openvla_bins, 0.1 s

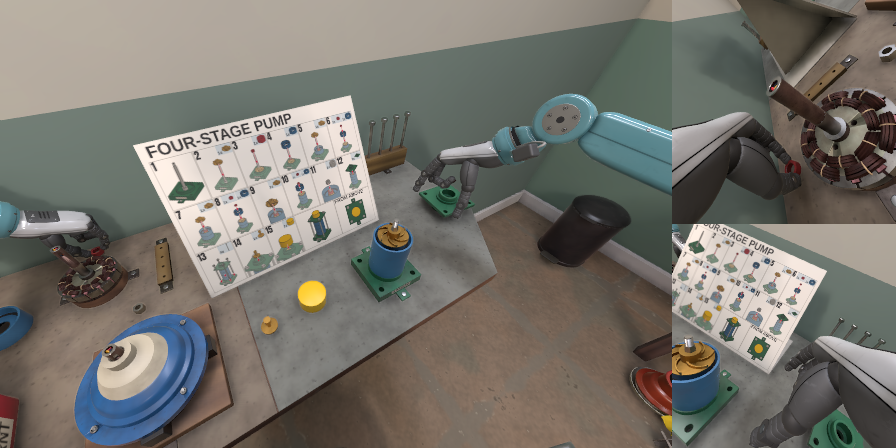R 209 -53 527, -28 80 53, -59 -58 56, 60, tips 16 -4 125, 15 98 126, 6 44 74. L -536 56 565, -12 59 80, -74 48 -47, 7, tips 15 -32 124, 15 -63 125, 7 -44 66. Base. Camera 481, 0 -70 -72

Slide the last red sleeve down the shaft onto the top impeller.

128 128 128 128 128 128 157 128 128 128 128 128 128 128 128 128 133 116 118 128 129 129 0 128 128 128 128 128 128 128 128 128 128 128 128
